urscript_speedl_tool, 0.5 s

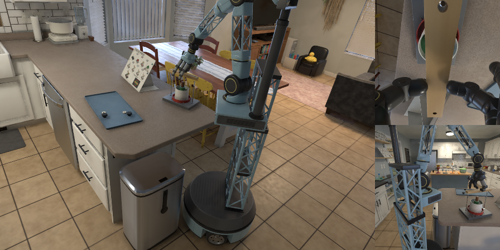R 35 668 1847, -24 96 13, -54 -2 -84, 28, tips 0 -27 158, 30 94 176, 0 24 160, -30 95 177. Base. Camera 923, 5 52 85, 100 -10 0

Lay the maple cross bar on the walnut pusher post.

speedl(in_tool([0.015, 0.002, 0.035, -0.02, -0.01, 0.00]), a=5)
rq_move(234)
set_thumb([0.000, 0.000, 0.000])
set_index([0.000, 0.000, 0.000])
set_middle([0.000, 0.000, 0.000])
set_ring([0.000, 0.000, 0.000])
set_base([0.000, 0.000, 0.000])
